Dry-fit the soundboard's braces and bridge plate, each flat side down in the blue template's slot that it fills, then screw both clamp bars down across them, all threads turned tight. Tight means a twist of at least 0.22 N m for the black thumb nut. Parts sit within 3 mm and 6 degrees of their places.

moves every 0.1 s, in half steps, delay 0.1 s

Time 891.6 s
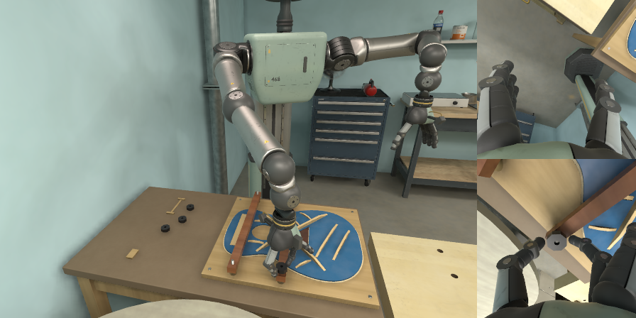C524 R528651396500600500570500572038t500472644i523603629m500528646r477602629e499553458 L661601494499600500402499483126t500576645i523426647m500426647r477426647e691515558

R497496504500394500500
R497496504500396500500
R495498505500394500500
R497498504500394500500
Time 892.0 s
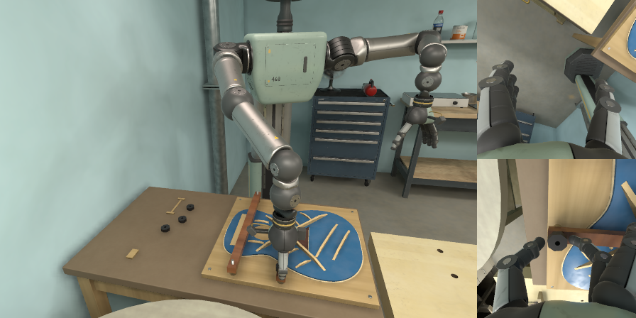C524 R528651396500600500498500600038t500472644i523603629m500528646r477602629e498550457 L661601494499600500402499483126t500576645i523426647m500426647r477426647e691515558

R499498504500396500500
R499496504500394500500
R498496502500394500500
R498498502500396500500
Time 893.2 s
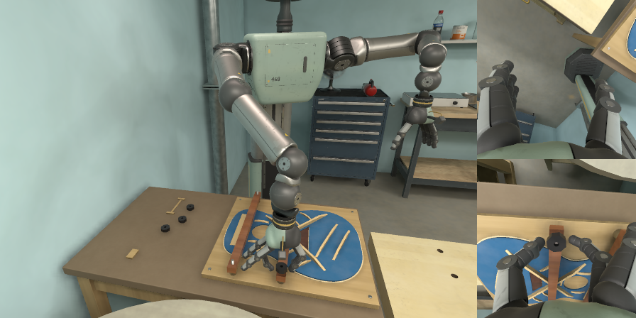C524 R528651396500600500400500509038t500472644i523603629m500528646r477602629e497543455 L661601494499600500402499483126t500576645i523426647m500426647r477426647e691515558

R497500508t500504500m500495500
R497500508500504500500
R497500504500508500500
R497500504500516500500m500497499
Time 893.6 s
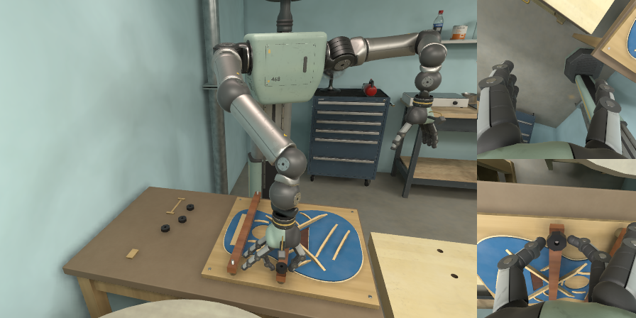C524 R528651397500600500401500510033t500474644i523603629m500525646r477602629e496543455 L661601494499600500402499483126t500576645i523426647m500426647r477426647e691515558

R497498504500526500500t500508498i500496503m500487496r500496503
R497498504500556500500t500516495i500494505m500476491r500494505
R497498504500588500500t500521493i500494505m500470487r500494505
R497498504500602500500t500519493i500494505m500473488r500494505
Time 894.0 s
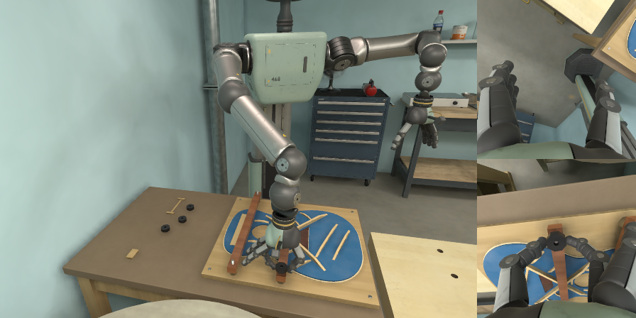C524 R528652397500600500409500542026t500477644i523599632m500521646r477598632e496545455 L661601494499600500402499483126t500576645i523426647m500426647r477426647e691515558

R497498506500606500500t500517494i500494505m500475490r500494505
R497498506500608500500t500514495i500493505m500478492r500493505
R497500506500606500500t500513496i500493504m500481493r500493504
R497498506500604500500t500511496i500493504m500483494r500493504
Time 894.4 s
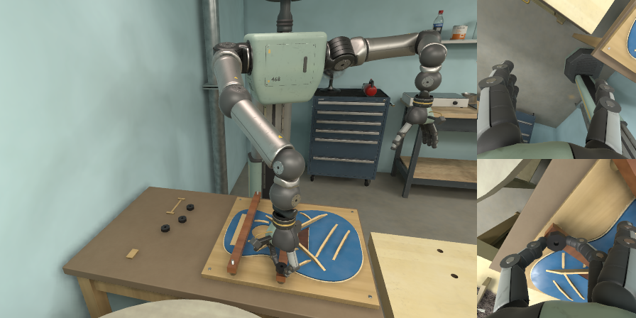C524 R528652397500600500458500591025t500477644i523593637m500521646r477593637e497548456 L661601494499600500402499483126t500576645i523426647m500426647r477426647e691515558

R497498506500606500500t500510497i500493504m500484495r500493504
R497500506500606500500i500493504m500485495r500493504
R497500506500606500500t500510497i500493504m500486496r500493504
R497498506500606500500t500509497i500494503
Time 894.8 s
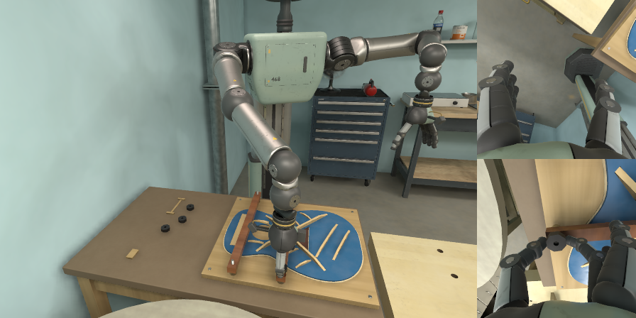C524 R528652397500600500534500594026t500477644i523585642m500521646r477584642e498551457 L661601494499600500402499483126t500576645i523426647m500426647r477426647e691515558

R497498506500604500500i500495502m500487496r500496502
R497498506500606500500
R497498506500606500500t500509498
R497498506500604500500m500488496
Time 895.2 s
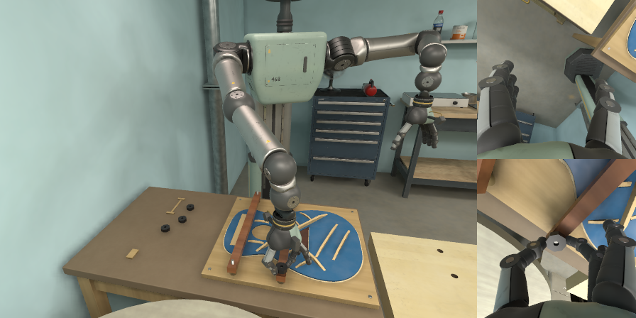C524 R528651396500600501594500533026t500477644i523578645m500521646r477579645e499553458 L661601494499600500402499483126t500576645i523426647m500426647r477426647e691515558

R497498508500606500500r500499500
R497498508500604500500t500508498
R497498506500606500500m500489497
R499498506500606500500t500507498m500490497
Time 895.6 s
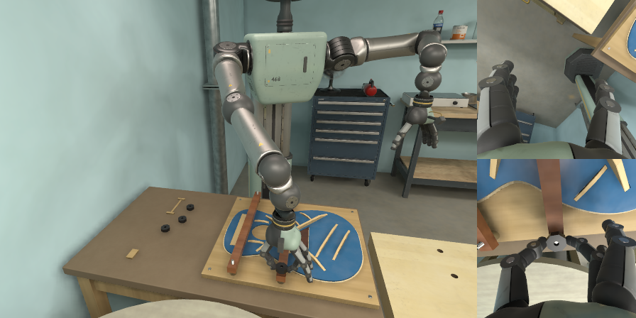C524 R528651396500600501594500466026t500477645i523577645m500521646r477578645e498554458 L661601494499600500402499483126t500576645i523426647m500426647r477426647e691515558

R499498508500606500500t500506498
R499500508500604500500m500491497
R499500506500606500500t500505498
R499500506500606500500t500506498m500488496
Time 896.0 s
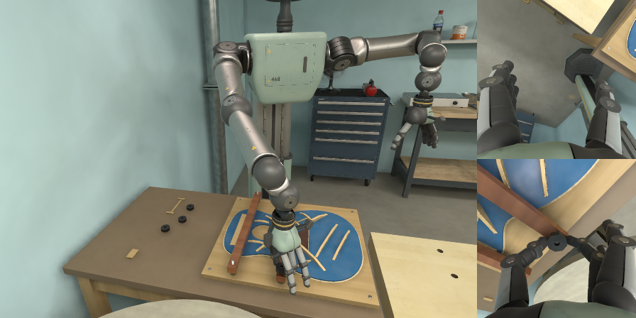C524 R528651396501600501541500409027t500477644i523578645m500522646r477578645e497556459 L661601494499600500402499483126t500576645i523426647m500426647r477426647e691515558

R499500506500606500500t500508498m500485496
R499500506500604500500t500509497m500482494
R499500506500606500500t500510497m500480494
R499500508500604500500m500481494
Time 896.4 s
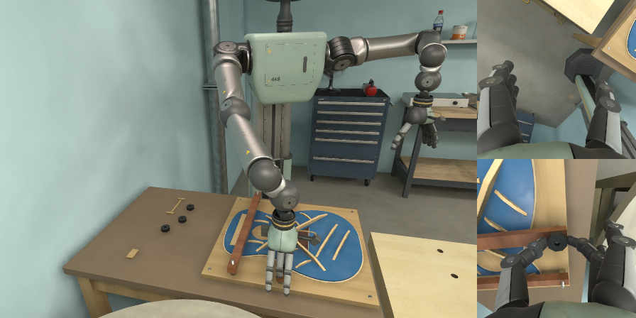C524 R528651396501600500464500407026t500478644i523578645m500522646r477578645e496558460 L661601494499600500402499483126t500576645i523426647m500426647r477426647e691515558

R499500508500598500500m500482494
R497502508500560500500t500509497
R497500508500522500500t500508497m500483495
Rm500484495
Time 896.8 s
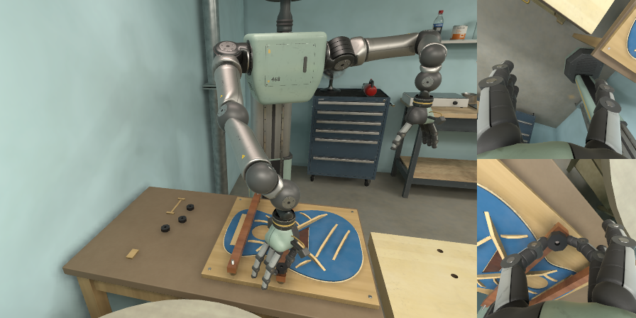C524 R528651396501600500415500448026t500478644i523578645m500522646r477578645e494561461 L661601494499600500402499483126t500576645i523426647m500426647r477426647e691515558

hold
Rt500506498m500488497
R497500504t500502499m500496499
R496498502500494500500t500499500m500501500
R496498502500484500500
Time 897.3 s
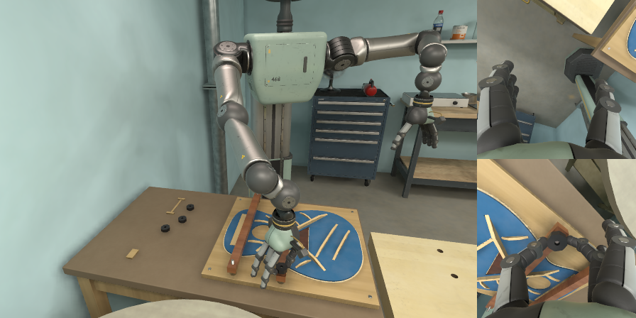C524 R528651396501600500414500449027t500478644i523578645m500522646r477578645e494561461 L661601494499600500402499483126t500576645i523426647m500426647r477426647e691515558

R496498502500470500500t500499500m500501500
R498496500498440500500m500501500
R498496500498412498500t500497500m500503500
R496496502500398498500t500497500
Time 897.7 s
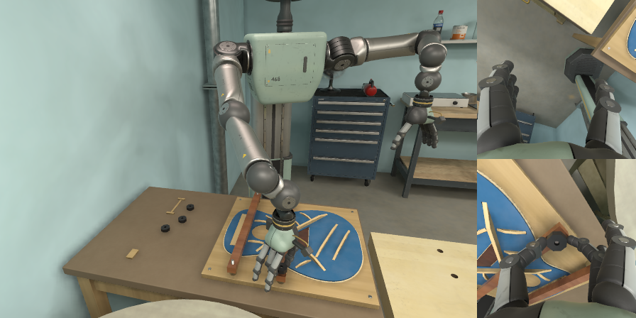C524 R528651396500600500429500430030t500476644i523578645m500524646r477578645e495560461 L661601494499600500402499483126t500576645i523426647m500426647r477426647e691515558

R497496504500396500500t500497500
R499494504500396500500
R499496504500396500500t500498500i500512494r500512494
R497496504500396500500i500514492r500517491
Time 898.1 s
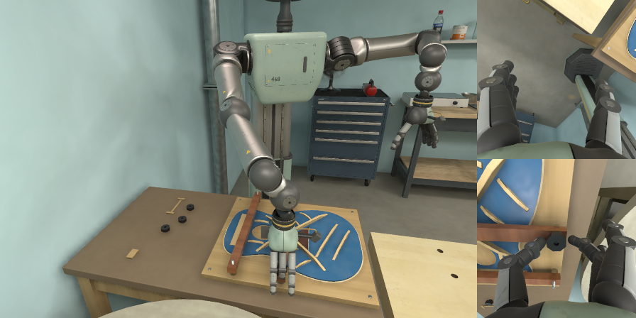C524 R528651396500600500508500400036t500473644i523578645m500527646r477578645e497557459 L661601494499600500402499483126t500576645i523426647m500426647r477426647e691515558

R496496502500394500500i500517490r500519489
R497496504500396500500i500515490r500512491
R497498506500398500500i500512491r500509493
R495498505500396500500r500507494
